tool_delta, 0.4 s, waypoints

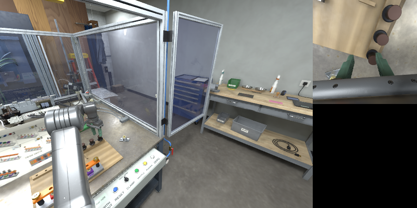R -443 579 707, 0 100 0, -95 0 32, 46. Base. Camera 707, 0 42 91, 100 0 0

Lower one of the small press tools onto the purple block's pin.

R471524518500500467501 B500500500
